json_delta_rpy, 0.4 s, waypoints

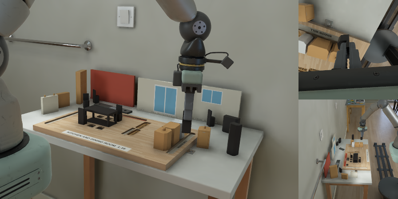R 455 -231 133, 0 0 -100, -91 -42 0, 4. Base. Camera -236 -490 360, 85 46 -25, 49 -87 5

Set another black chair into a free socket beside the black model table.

{"arm": {"position": {"x": 34.7, "y": 90.2, "z": 22.4}, "rotation": {"roll": 0.0, "pitch": 0.4, "yaw": 36.7}, "grip": 0.00}, "base": {"forward": 0.0, "left": -0.1, "turn_left": 0.0}}
